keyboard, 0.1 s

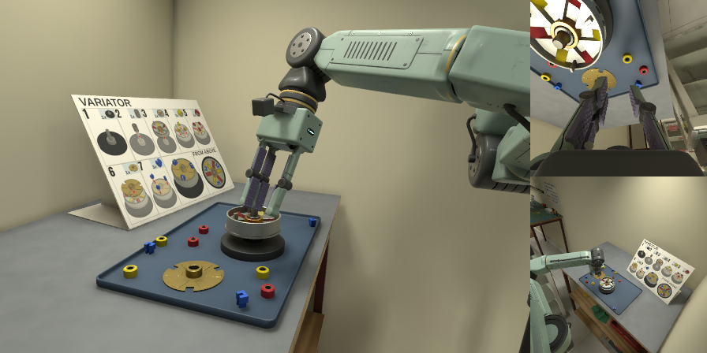R 6 151 503, -28 92 -29, 73 1 -68, 31. Base. Camera 273, 1 22 98, 100 -5 0

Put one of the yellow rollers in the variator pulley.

> d1 f19 s5 k1 e5 j1 x1
